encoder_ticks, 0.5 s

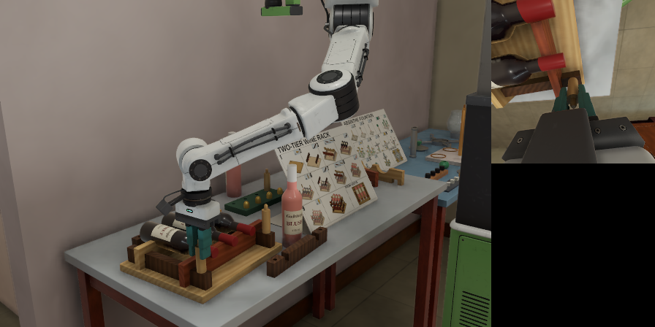R joints -121 68 102 62 -76 -70 139, 386 542 113, 0 0 -100, -100 -9 0, 21. Torso joints 601. Base. Camera -404 1245 619, 65 -71 -27, -74 -67 -3
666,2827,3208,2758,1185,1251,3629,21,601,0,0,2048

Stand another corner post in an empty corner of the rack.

667,2825,3206,2755,1182,1250,3633,32,601,0,0,2048
